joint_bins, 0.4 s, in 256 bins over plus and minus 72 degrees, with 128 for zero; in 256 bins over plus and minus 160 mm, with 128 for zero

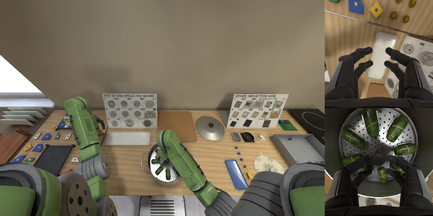R joints -38 -48 78 78 128 137 39, 312 -20 133, 0 0 -100, -60 80 0, 38, tips 18 -27 147, 18 27 146, -18 26 146, -18 -26 146. L joints 29 -11 72 53 118 150 -79, 453 407 191, 0 0 -100, 98 21 0, 29, tips 19 22 146, 18 -23 146, -18 -22 146, -18 22 146. Torso joints 844. Base. Head 0 49. Camera 110 1 827, 65 0 -76, 0 -100 0

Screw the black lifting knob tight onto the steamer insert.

123 120 137 123 130 124 50 78 128 128 128 128 128 128 128 128 128 128 128 128 128 128 129 127 127 129 127 59 128 128 128 128 128 128 128 128 128 128 128 128 126 128 128 128 128 128
